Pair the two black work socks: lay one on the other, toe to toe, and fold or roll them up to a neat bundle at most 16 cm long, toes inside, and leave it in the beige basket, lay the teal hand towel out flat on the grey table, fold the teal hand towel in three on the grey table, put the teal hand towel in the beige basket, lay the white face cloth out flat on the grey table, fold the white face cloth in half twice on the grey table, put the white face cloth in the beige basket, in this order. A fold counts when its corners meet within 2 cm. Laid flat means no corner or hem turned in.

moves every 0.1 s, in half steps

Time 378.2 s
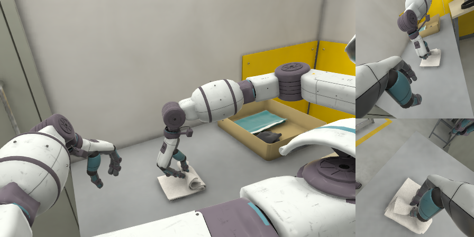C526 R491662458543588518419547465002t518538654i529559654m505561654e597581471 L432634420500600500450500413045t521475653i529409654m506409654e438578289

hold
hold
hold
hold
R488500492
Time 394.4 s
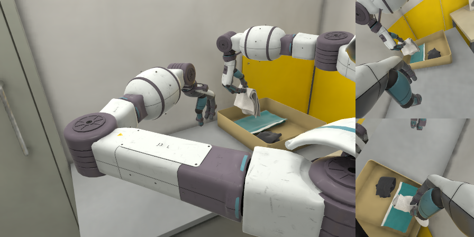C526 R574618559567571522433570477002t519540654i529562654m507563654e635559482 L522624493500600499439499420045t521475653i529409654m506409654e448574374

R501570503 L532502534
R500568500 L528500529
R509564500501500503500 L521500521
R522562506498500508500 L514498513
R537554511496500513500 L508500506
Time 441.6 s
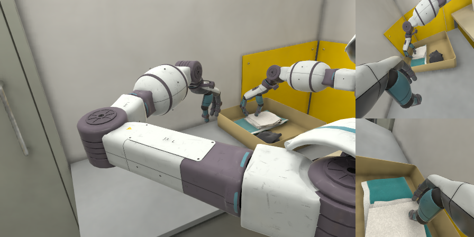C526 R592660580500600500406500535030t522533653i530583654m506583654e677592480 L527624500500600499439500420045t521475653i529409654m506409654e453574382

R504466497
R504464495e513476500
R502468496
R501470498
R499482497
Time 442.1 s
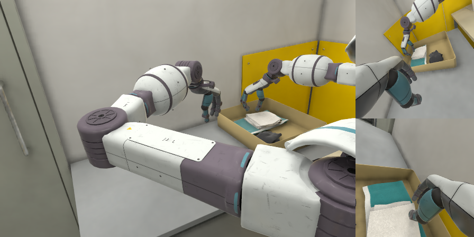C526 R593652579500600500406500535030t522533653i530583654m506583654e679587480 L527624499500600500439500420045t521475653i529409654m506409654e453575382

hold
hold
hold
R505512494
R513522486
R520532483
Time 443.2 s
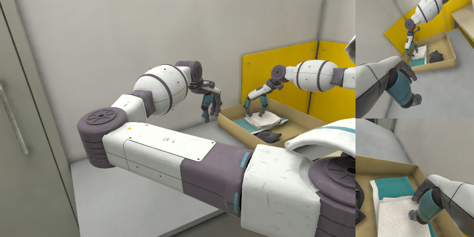C526 R596660575500600500406500535030t522533653i530583654m506583654e685591478 L527624499500600500439500420045t521475653i529409654m506409654e453575382

R499512502
R496504505
R495500506
R494500508
R494500508
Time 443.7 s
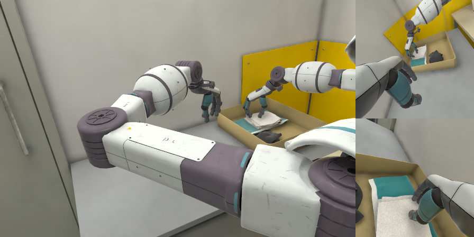C526 R596661576500600500406500535030t522533653i530583654m506583654e683592478 L527624499500600500439500420045t521475653i529409654m506409654e453575382

R495500506
R495500506
R496500507e489492504
R496500507
R495500506
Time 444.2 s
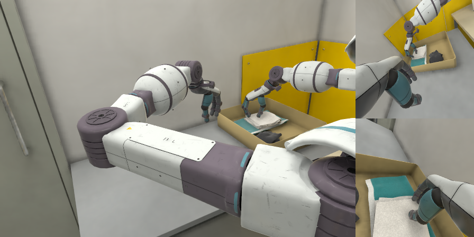C526 R595661578500600500406500535030t522533653i530583654m506583654e680592479 L527624499500600500439500420045t521475653i529409654m506409654e453574382

R493502505
R495500506
R497500505
hold
hold
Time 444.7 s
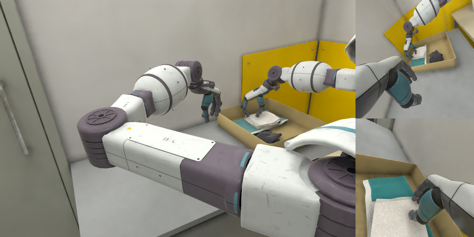C526 R594662579500600500406500535030t522533653i530583654m506583654e678592479 L527624499500600500439500420045t521475653i529409654m506409654e453574382

hold
R500482500
R500466500
R500450500
R503450495t500498500i500502500m500502500
R510444485499496497500t500494500i500506500m500506500
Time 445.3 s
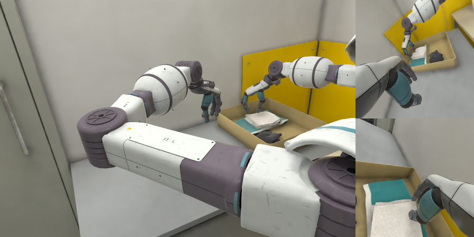C526 R594653579500600500406500535030t522533653i530584654m506584654e680589479 L527624499500600499439500420045t521475653i529409654m506409654e453575382

R518442469498494495500t500491500i500509500m500509500e536462495
R527442453497492492500t500489500i500511500m500511500
R534444439496490489500t500488500i500511500m500511500
R540448433495488488500t500490500i500509500m500509500
R541450431495488488500t500494500i500505500m500505500e557466479
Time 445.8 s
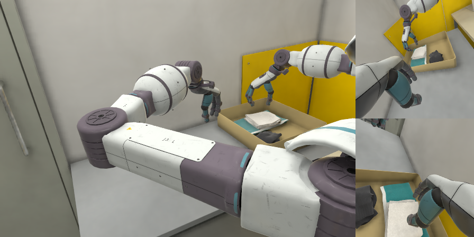C526 R601639566507600499404507528060t521518653i530598654m506599654e693580476 L527624499500600500439500420045t521475653i529409654m506409654e453575382

R540450433495488488500e553464479
R539450434495488488500
R533454441496490489500
R528462451497492492500
R517478470 L500500500
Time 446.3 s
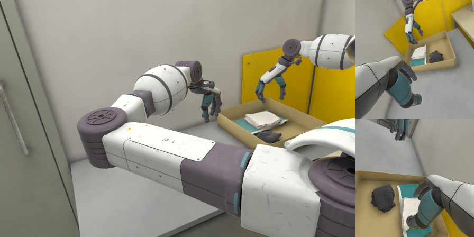C526 R610627551516599498403516519064t521515653i530600654m506601654e705573470 L527624499500600500439500420045t521475653i529409654m506409654e453575382

R507494490496498498500
hold
hold
hold
hold
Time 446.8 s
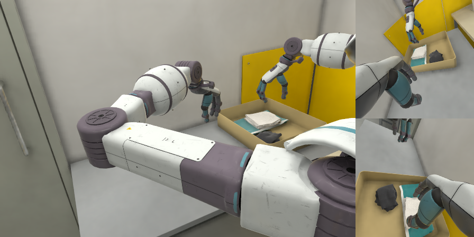C526 R611627550517599497403517518064t521515653i530600654m506601654e706573470 L527624500500600499439500420045t521475653i529409654m506409654e453575382

R501498498
hold
hold
hold
hold
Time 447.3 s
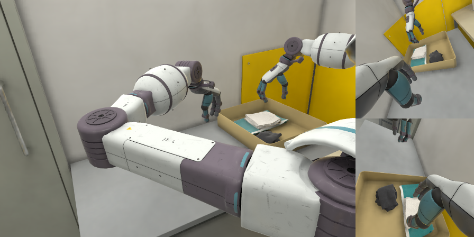C526 R611627549517599497403517518064t521515653i530600654m506601654e706573470 L527624499500600499439500420045t521475653i529409654m506409654e453575382

hold
hold
hold
hold
hold
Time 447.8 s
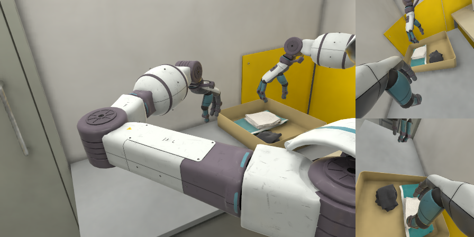C526 R611626549517599497403517518064t521515653i530600654m506601654e706573470 L527624499500600500439500420045t521475653i529409654m506409654e453575382

done
